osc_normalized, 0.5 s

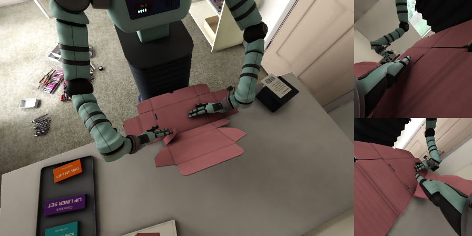R 450 -172 820, -1 9 -100, -10 99 9, 23, tips 46 87 63, 22 117 85, 5 128 86. L 394 102 763, -11 -32 -94, 8 94 -33, 25, tips 46 -87 62, 23 -120 82, 3 -130 84. Base. Camera 656 -141 1473, -38 15 -91, 36 93 0

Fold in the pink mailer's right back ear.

[0.069, 0.063, -0.048, 0.000, 0.000, 0.000, 0.41, 0.000, 0.000, 0.000, -0.001, 0.008, -0.007, -0.008, 0.000, 0.000, 0.000, 0.000, 0.000, 0.000, 0.000, 0.000, 0.75, 0.000, 0.000, 0.000, -0.010, 0.009, 0.010, 0.007, 0.007, 0.004, 0.000, 0.000, 0.000]
